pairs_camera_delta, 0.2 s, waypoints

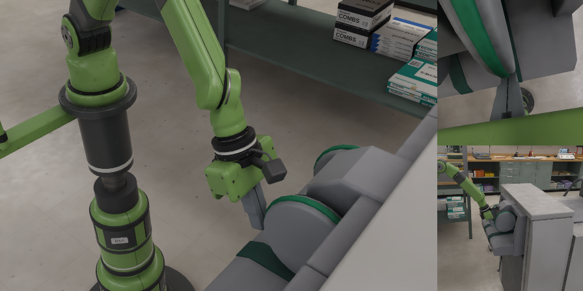R 68 130 700, 29 88 38, -63 48 -61, 0. Camera 1471, 1 -78 -62

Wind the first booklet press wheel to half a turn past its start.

position x=+4 y=-20 z=-20 grip=+1
